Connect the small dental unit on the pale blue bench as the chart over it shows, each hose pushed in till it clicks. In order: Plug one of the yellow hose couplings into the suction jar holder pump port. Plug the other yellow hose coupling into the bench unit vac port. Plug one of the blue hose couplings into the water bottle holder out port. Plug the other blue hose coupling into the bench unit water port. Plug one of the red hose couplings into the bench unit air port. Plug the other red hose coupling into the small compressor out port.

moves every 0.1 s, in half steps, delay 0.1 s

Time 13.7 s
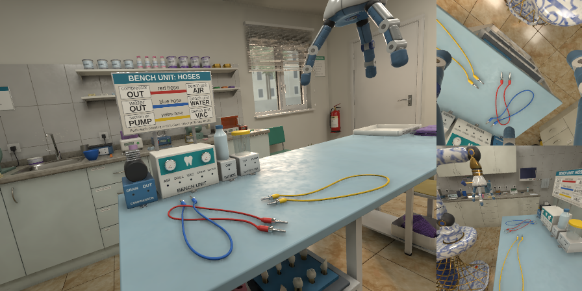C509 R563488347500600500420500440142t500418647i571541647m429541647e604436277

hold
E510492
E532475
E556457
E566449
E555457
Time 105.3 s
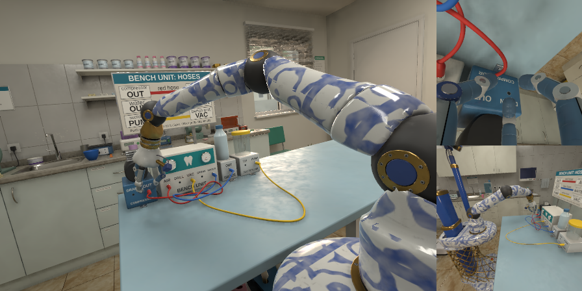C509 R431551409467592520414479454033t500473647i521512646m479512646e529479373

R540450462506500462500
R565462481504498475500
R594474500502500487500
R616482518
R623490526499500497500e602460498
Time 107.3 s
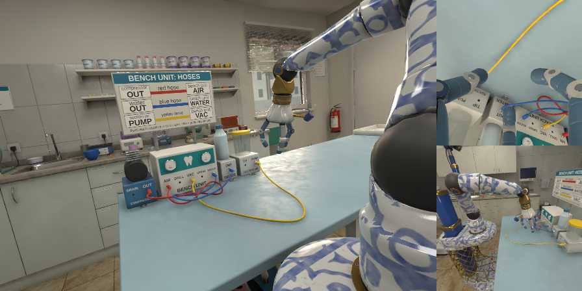C509 R550534428487596523412500453060t500462647i533519646m467519647e599459346

R562496515
R532498507
hold
hold
hold
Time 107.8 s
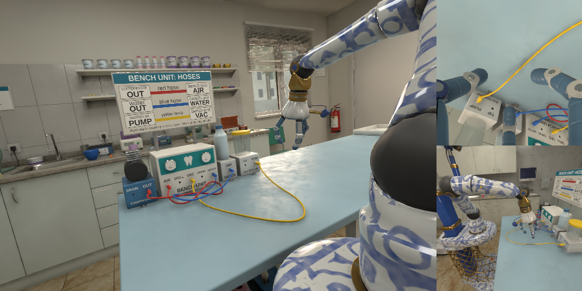C509 R561533431488597522412500453060t500462647i533519646m467519647e605462344

hold
hold
hold
hold
hold
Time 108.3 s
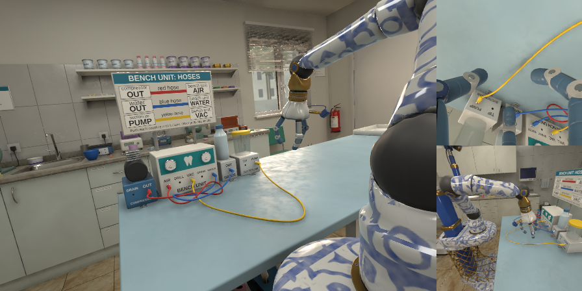C509 R561533431488597522412500453060t500462647i533519646m467519647e605461344

hold
hold
hold
hold
hold
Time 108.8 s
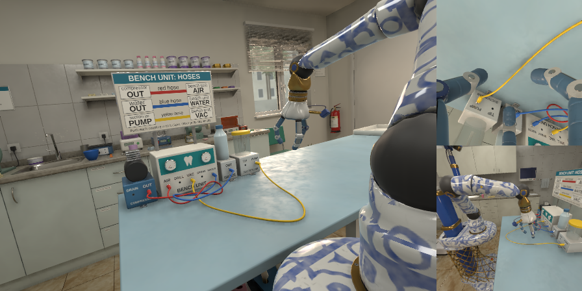C509 R561533431488597522412500453060t500462647i533519646m467519647e605461344

done
